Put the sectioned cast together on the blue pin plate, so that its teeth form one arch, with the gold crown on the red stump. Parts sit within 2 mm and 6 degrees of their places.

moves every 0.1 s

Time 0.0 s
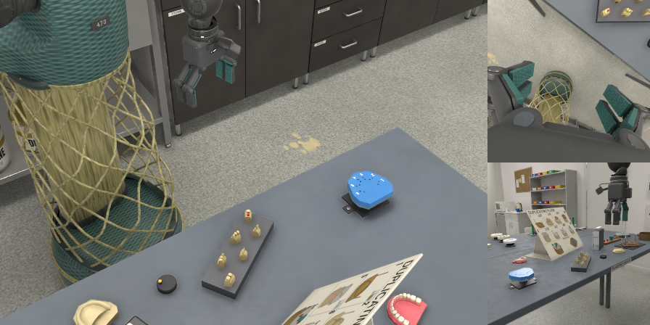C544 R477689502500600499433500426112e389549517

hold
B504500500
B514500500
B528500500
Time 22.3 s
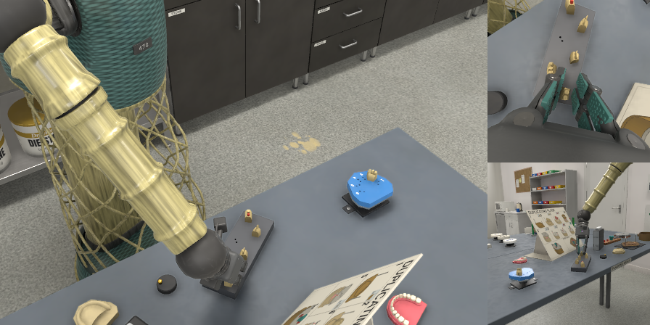C544 R491741415520587545591500458023e412597426

R499502501
hold
R500500500500500500487
hold
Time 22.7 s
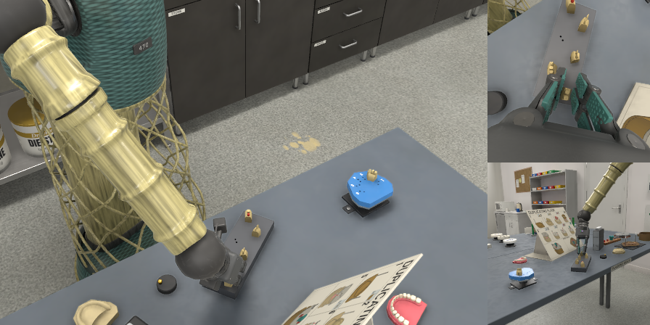C544 R491742415520587545591500458021e412598425

hold
hold
hold
R500500501500500500494
hold
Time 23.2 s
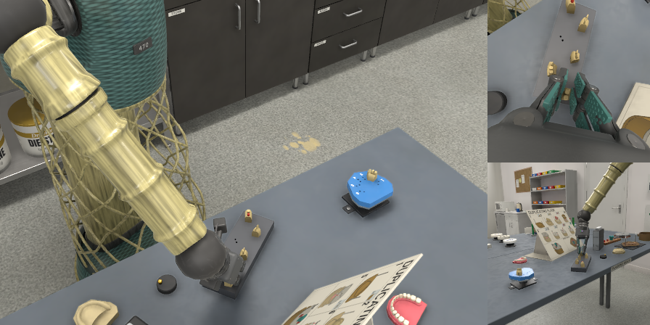C544 R491742415520587545591500458015e412598425

hold
hold
Re487506492
Re477512485
Re475514484
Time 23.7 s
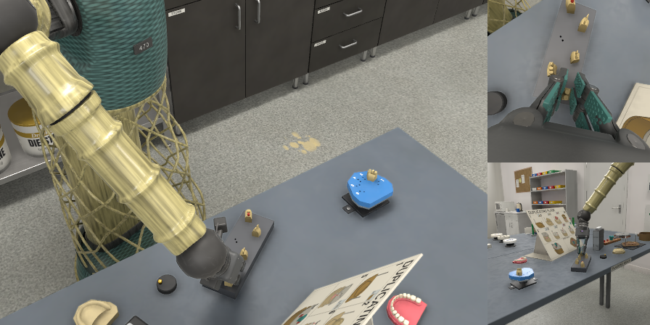C544 R491742415520587545591500458015e408600422

Re476514485
Re477515486
Re477517486
R500499501e477518487
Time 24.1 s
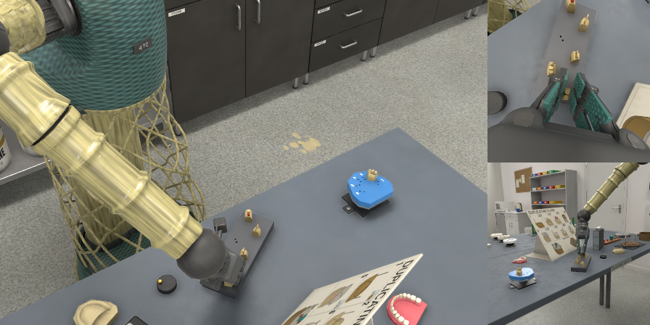C544 R491742415520587545591500458015e398606416

Re479518488
Re478519488
Re479521488
Re479522489
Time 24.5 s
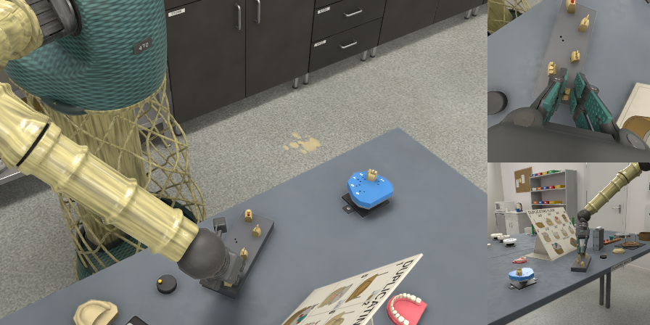C544 R491742415520587545591500458015e389615411

Re480522490
R500499500e480523490
Re481524491
R500500500e482524492
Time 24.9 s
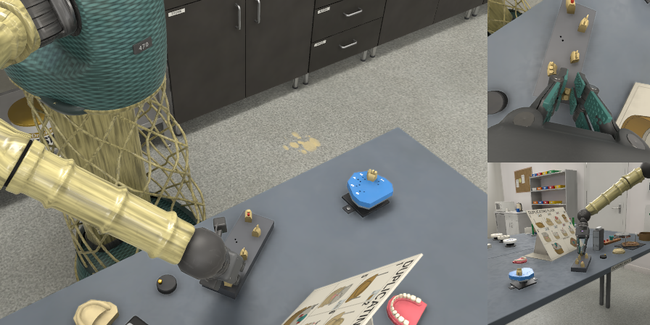C544 R491742415520587545591500458015e380624407

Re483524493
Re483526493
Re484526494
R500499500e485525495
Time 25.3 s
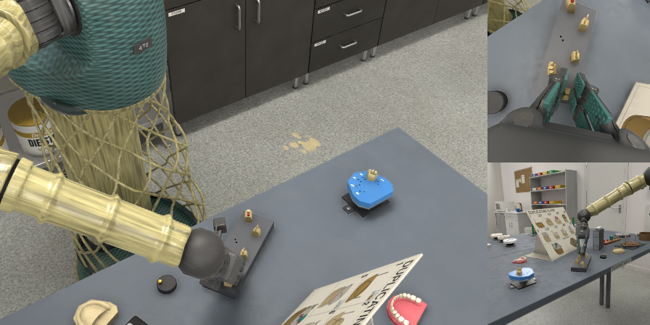C544 R491742415520587545591500458015e373635404

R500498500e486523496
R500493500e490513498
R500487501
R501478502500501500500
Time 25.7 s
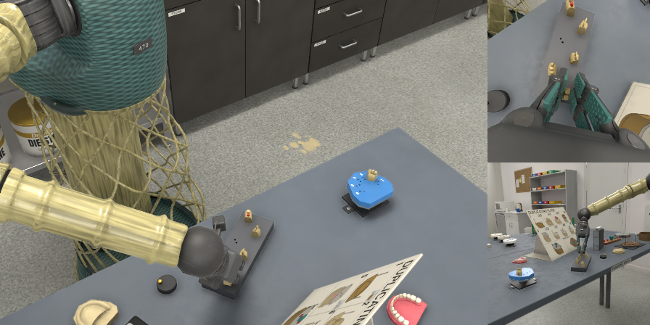C544 R491740415521587545591500458015e369641403

R503471503500504500500
R508465505500511500500
R514465509500516500500
R521473514500518500500e502481504
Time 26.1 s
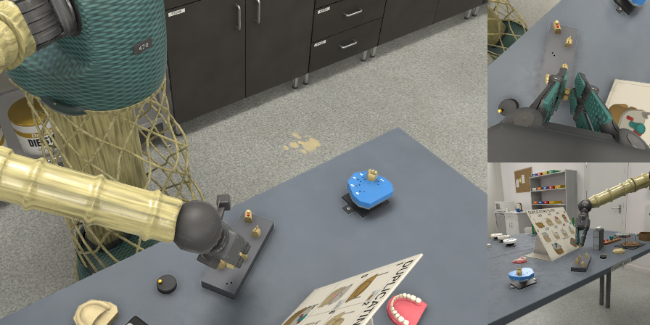C544 R494725417527587541584500445015e366633405

R527483518500519500500e510482504
R531492520500519500500e518482504
R532497521500519500500e524481505
R531500522500519500500
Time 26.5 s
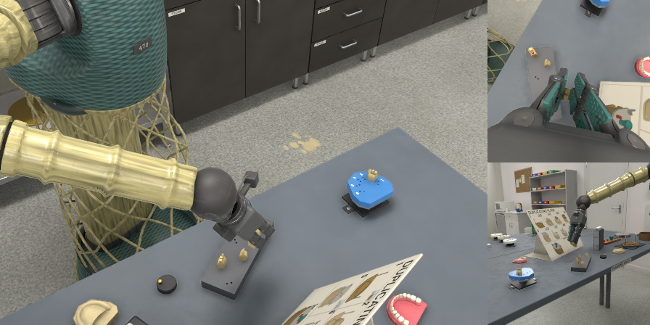C544 R505721424536587534567500426015e373625407

R531499521500519500500
R531499521500520500500
R531500521500520500500
R531500521499519500500e547459525
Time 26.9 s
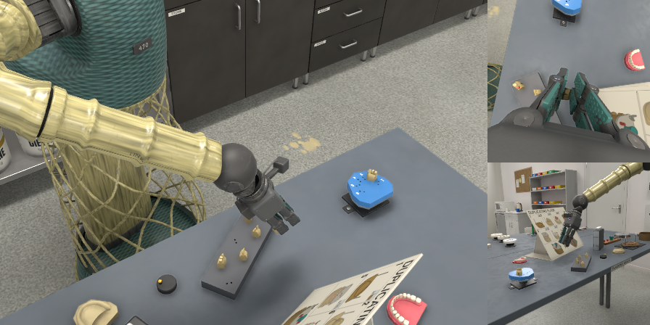C544 R520721434545587520540501408015e390610413

R531500521499519500500e553456533
R531500520500520500500e555457538
R530499520500520500500e556462541
R530499520500519500500e556465546
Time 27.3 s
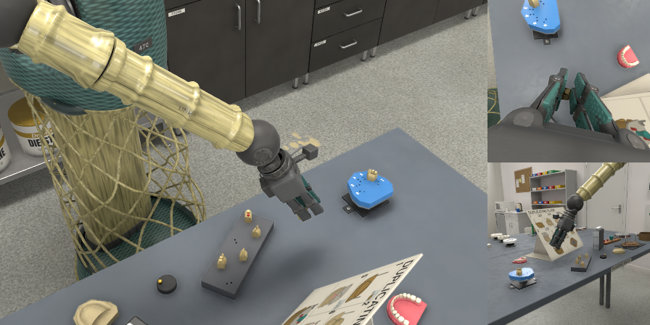C544 R534721443549587506512501401015e413594428

R530500520499519500500e557467552
R529500520499520500500e554474553
R529499520500520500500e546483546
R530499521500520500500e540493537
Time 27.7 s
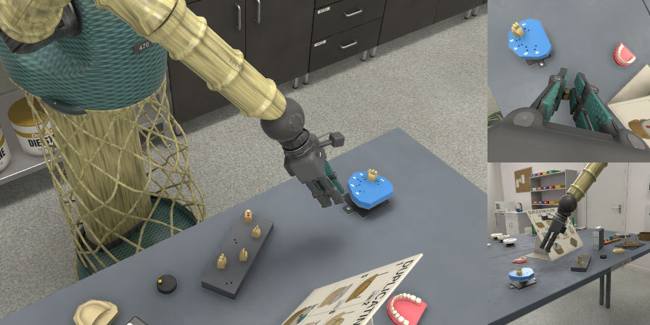C544 R547721451549587492483500401015e435583449

R529499520500520500500e538497536
R529500519500520500500e537498537
R529500520500519500500e535501537
R529499521500519500500e534504536
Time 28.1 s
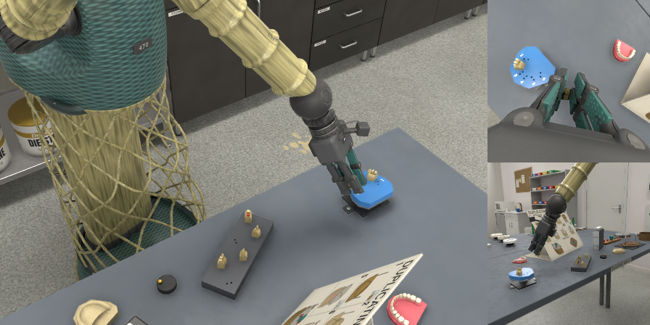C544 R558721459545587480459500409015e451583464

R529500521500519500500e532507534
R529500520500519499500e531510532
R528500520499519499500e529512530
R529501521499518500500
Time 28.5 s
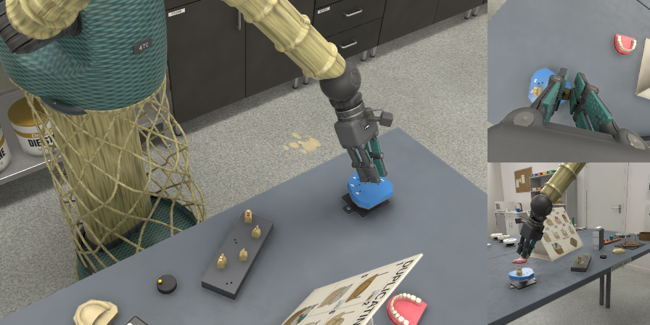C544 R572721469537587466432500427015e464587477

R528504521500516500500
R521510516500511500500
R514513510500505500500
R506512504
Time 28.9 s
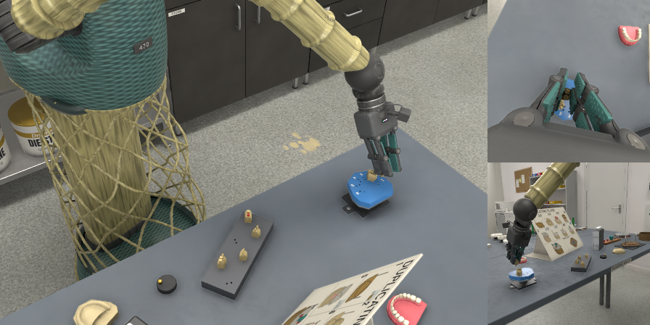C544 R581724476530587460420500440015e475595486

R501508501500500499500
R499505500
hold
hold
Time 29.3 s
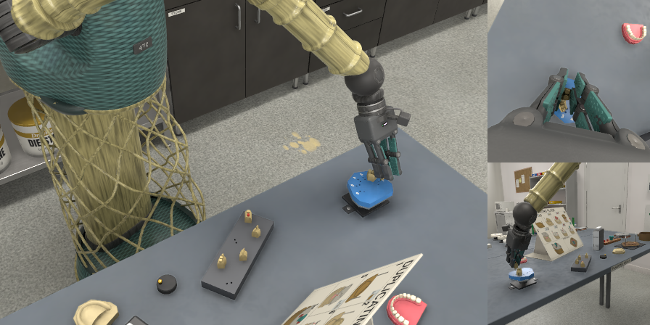C544 R582727476530587460420500440015e476596488

R500500500
hold
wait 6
R499502502
R499503503e501502500
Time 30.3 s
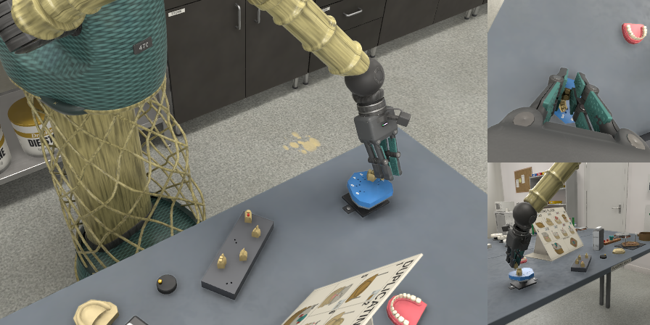C544 R582727476530587460420500440015e476596488

R499504504e501503498
R499505502e500505494
R499505501e500506491
R499505500e499506490
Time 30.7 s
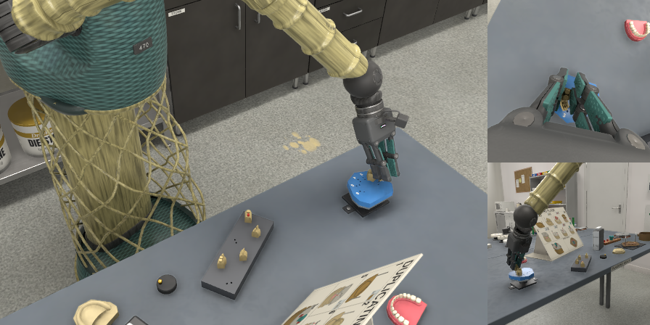C544 R582729478530587460420500440015e476598485

R500504500e500506492
R500504501e501505496
R500503501e501502499
R500504500e501502500
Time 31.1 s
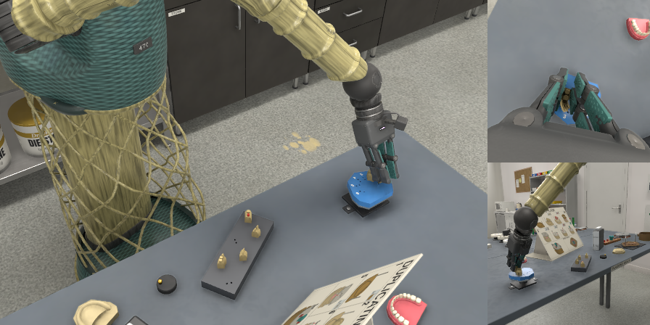C544 R582731478530587460420501440015e476600483

R500503500e501502500
R500502500
hold
hold
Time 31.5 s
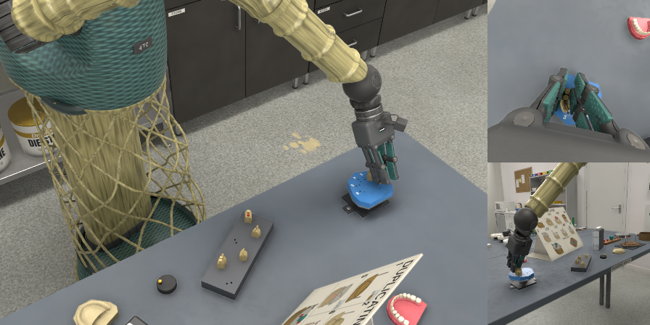C544 R582732478530587460420501440015e477601483

R500503500
R500506500
R500507500
R500507500
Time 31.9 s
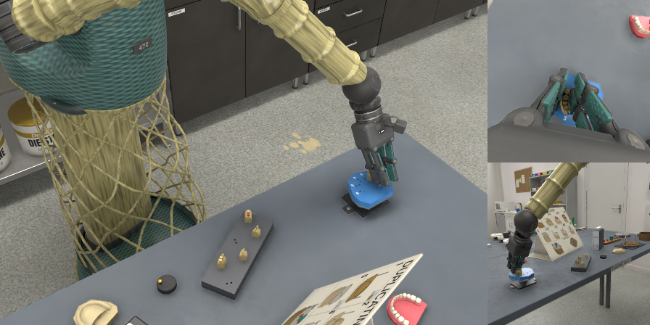C544 R582734478530587460420501440015e477601484

R500506500
hold
R500505500
hold
R500504500
R500503500
R500502500
R500501500500500500500
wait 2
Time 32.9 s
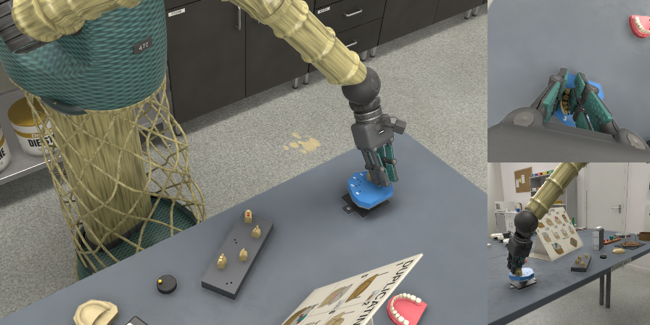C544 R582734478531586460420501440015e477601484

R500501500500500500510
R500500500500500500507
hold
hold
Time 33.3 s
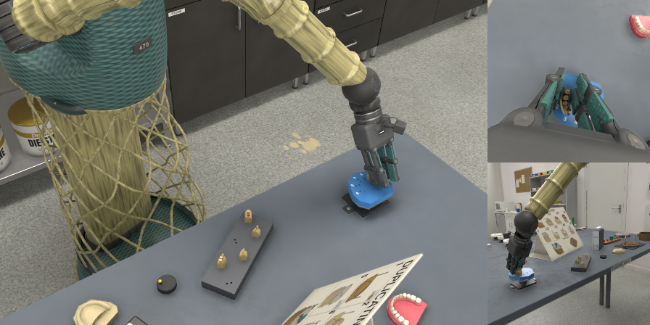C544 R582734477531587460420501440022e477601484

hold
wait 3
R500493500
R499486500
R496481499e491489495
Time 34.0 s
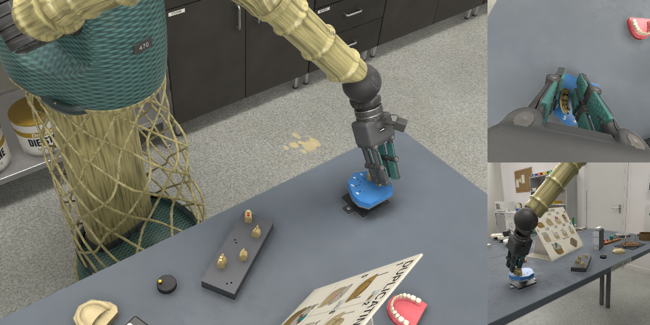C544 R582732477531586460420501440022e476599484

R491480496500501500500
R478485486501505501500
R466491477502508502500e481482485
R458497473503510502500e479484481
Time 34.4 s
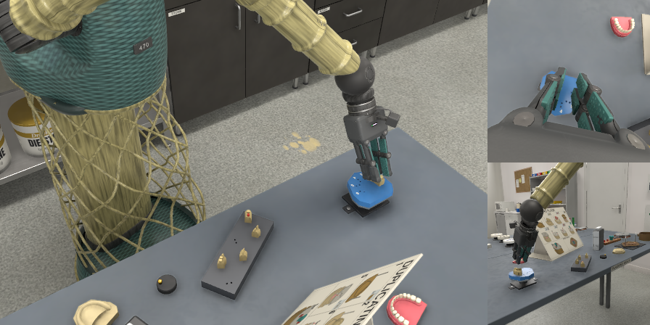C544 R573725472527587460416501445022e470592480

R455500471503512502500e478485482
R454501472503512502500e478486482
R455500472503512502500e478487481
R455500472503513502500e477488481
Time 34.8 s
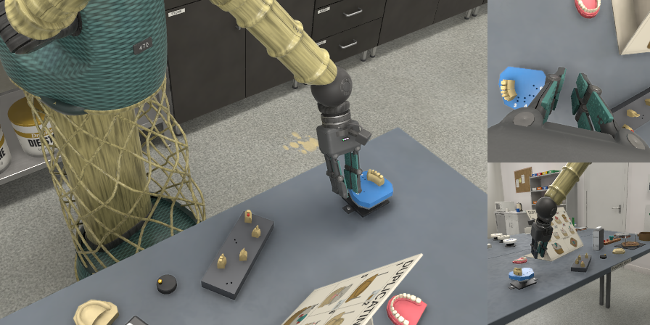C544 R553725459519590460408501461022e460585472

R454501471503513502500e477490481
R455501472503512502500e476490481
R454501472503512502500e475491480
R455500472503512501500e473492480
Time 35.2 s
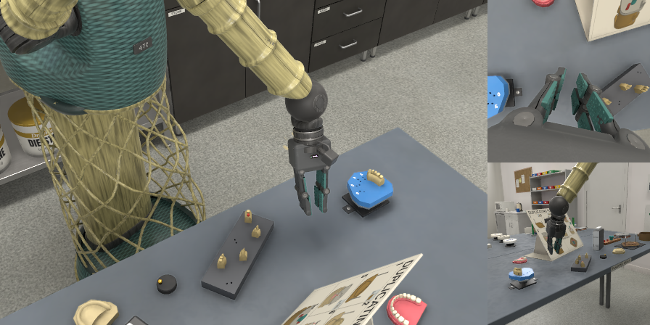C544 R533725447509592461402501478022e449581464

R455500472503512501500e472493480
R454501472503512501500e472494480
R454501472503513501500e471494480
R455502473504512501500e471496480
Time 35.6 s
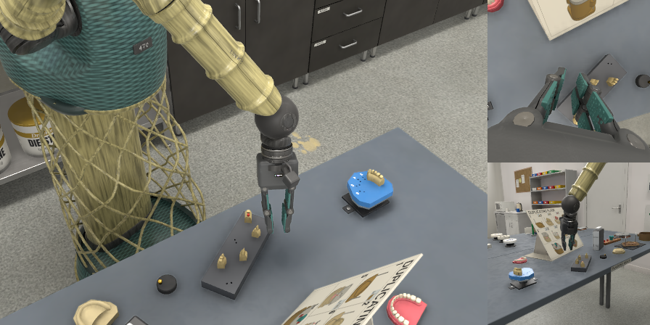C544 R513725434502594465400501497022e436577455

R458505475504511501500e473498481
R466511479502510501500e483503484
R476517485501508501500
R487517492501504500500
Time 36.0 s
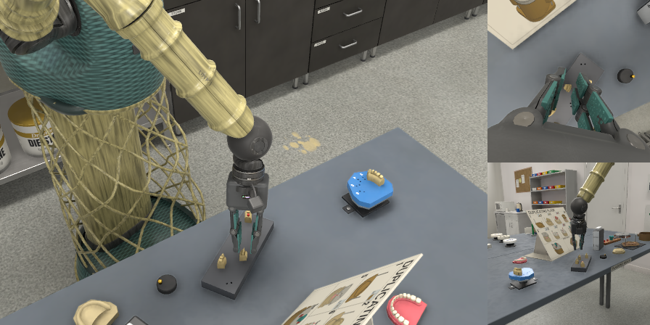C544 R499729426497595469401500510022e428578448

R495513497500502500500
R498508500
R500505501
R500503501
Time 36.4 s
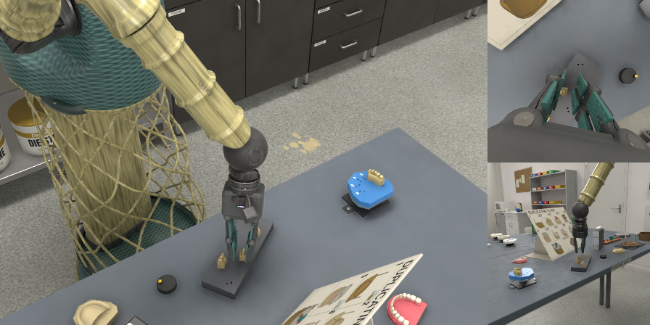C544 R496734424496595469401500513022e430580448

R500502500
hold
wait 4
R501499500
hold
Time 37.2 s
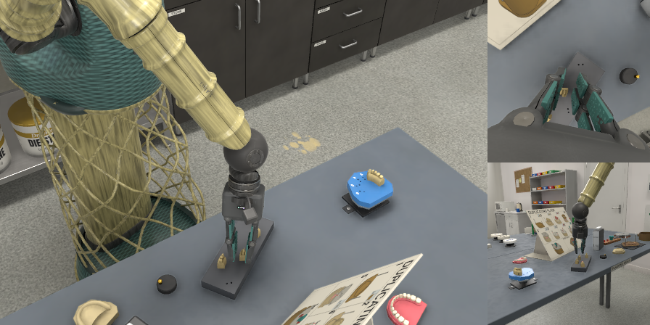C544 R496735424496595469401500513022e431580448

hold
R500500500
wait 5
R500505501
R501511501
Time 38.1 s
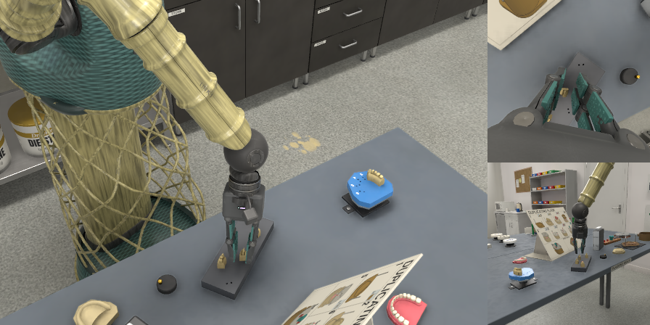C544 R496735424496595469401500513022e431581448

R501514500e507510496
R500514500
R500511500
R500506501
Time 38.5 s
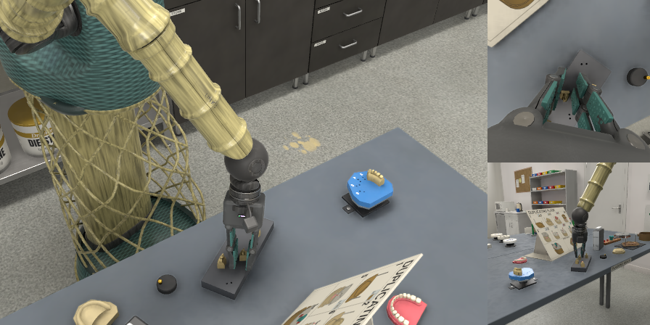C544 R497741424496595469401500513022e434584447

R500503502
R500502501
hold
hold
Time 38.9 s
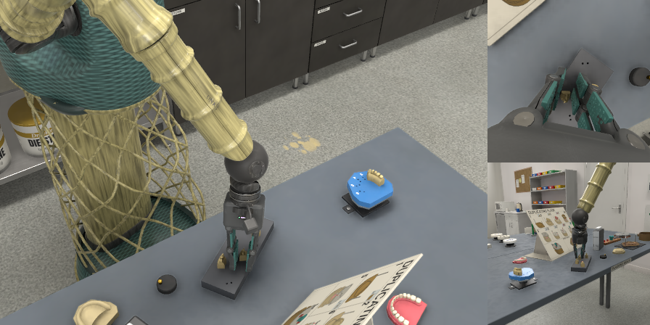C544 R497742424496595469401500513022e435585447

R500499501500500500488
R500499501
hold
hold
hold
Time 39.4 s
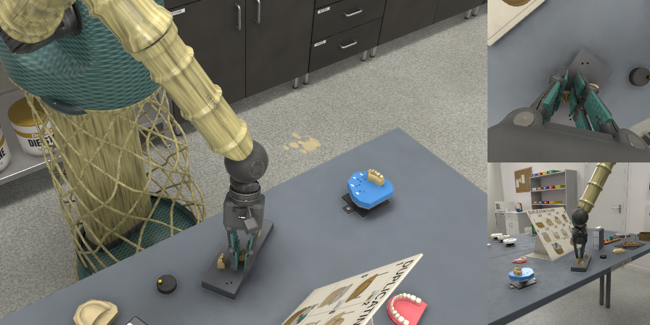C544 R497742424496595469401500513015e435585447

R500500500500500500494
hold
hold
R500494501
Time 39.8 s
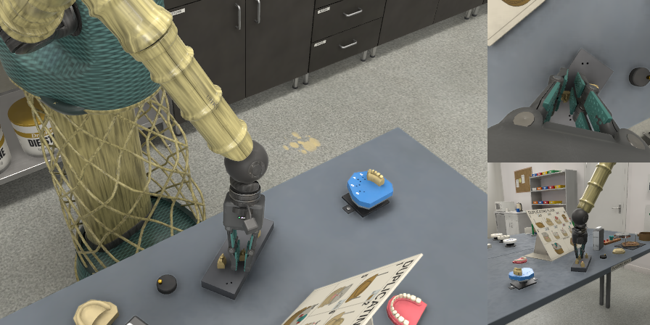C544 R497742424496595469401500513015e435585447

R500488501
R501479501500501500500
R502471502500503500500e483486501
R508463507500508500500e484484505
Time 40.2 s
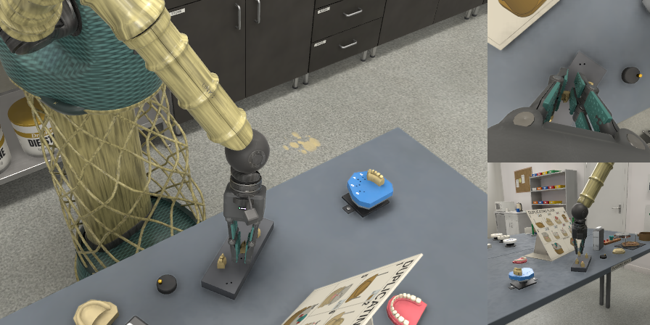C544 R497734425496595469401500515015e430580448

R516460514500514500500e494484512
R528470524500517501500e513491518
R538485531500518501500e529501521
R543497534500519500500e538509522
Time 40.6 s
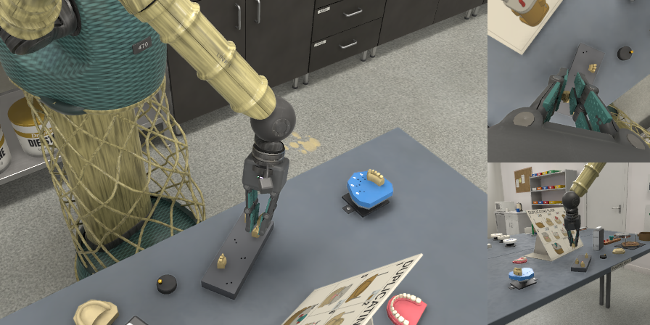C544 R508721434488595471407500538015e435576455

R543500534501519500500e539512522
R542500535501518500500e538514522
R541500535500517500500e535515522
R541501535500518500500e534516522
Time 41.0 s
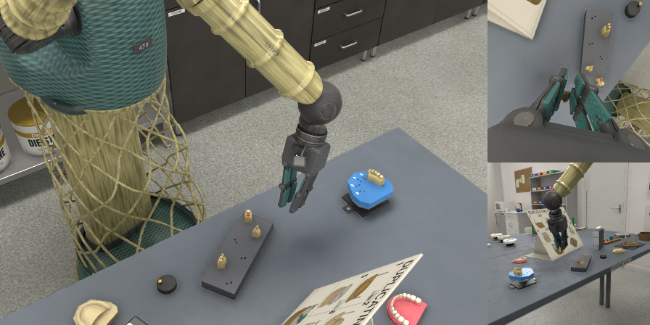C544 R526721449480595476422500562015e451582465

R543500535500518500500e533517523
R542500534500518500500e532519522
R542500534500518499500e530520522
R541500534500517499500e529521523
